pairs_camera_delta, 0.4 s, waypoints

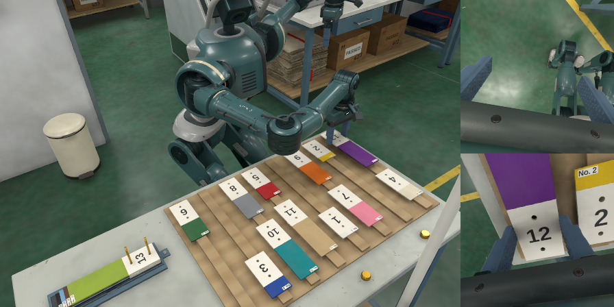R 355 -55 1192, 6 77 64, -85 37 -36, 55. L 388 -450 1386, 7 77 64, -47 59 -66, 110. Base. Camera 1570, -6 -77 -63

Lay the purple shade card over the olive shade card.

R: position x=-33 y=-34 z=-58 rotation rx=+0.5 ry=+6.5 rz=+5.3 grip=-10 | L: position x=+0 y=+0 z=+0
